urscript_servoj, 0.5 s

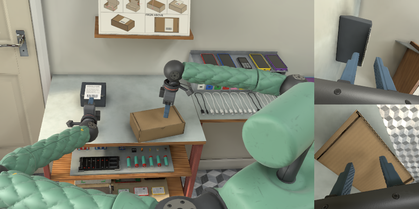R joints 84 33 -85 101 88 -90 8, 768 -37 112, -4 7 -100, -87 49 6, 48. L joints 78 53 -102 100 -35 -36 30, 954 260 79, 95 -29 -6, 5 -2 100, 30. Torso joints 623. Base. Camera -292 509 1062, 72 -34 -61, -36 -93 8
servoj([1.4619, 0.5674, -1.4766, 1.7634, 1.5368, -1.5657, 0.1345]) # right
rq_move(143) # right
servoj([1.3617, 0.9259, -1.7724, 1.7464, -0.6100, -0.6286, 0.5204]) # left
rq_move(186) # left
set_torso([0.623])
set_base([0.000, 0.000, 0.0000])

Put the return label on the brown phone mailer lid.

servoj([1.4449, 0.6303, -1.4308, 1.7448, 1.5071, -1.5239, 0.6339]) # right
rq_move(161) # right
servoj([1.3609, 0.9264, -1.7720, 1.7462, -0.6112, -0.6284, 0.5217]) # left
set_base([0.000, 0.000, 0.0001])
